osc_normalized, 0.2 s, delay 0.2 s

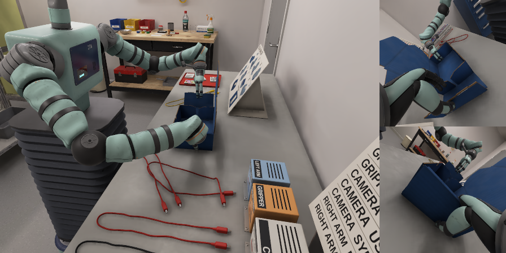R 521 -87 13, 3 20 -98, 9 98 20, 4, tips 12 33 102, 18 48 104, 4 50 104. L 494 221 101, 2 -5 -100, -20 98 -5, 36, tips 12 -15 104, 18 -64 105, 3 -64 105. Base. Camera 584 -822 532, -11 86 -50, 99 13 1

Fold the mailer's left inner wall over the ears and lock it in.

[0.000, 0.000, 0.000, 0.000, 0.000, 0.000, 0.99, 0.000, 0.000, 0.000, 0.000, 0.000, 0.000, 0.000, 0.000, 0.000, -0.009, 0.028, 0.053, -0.223, -0.027, 0.298, -0.20, 0.000, 0.000, 0.000, 0.000, 0.000, 0.000, 0.000, 0.000, 0.000, 0.000, 0.000, 0.000]
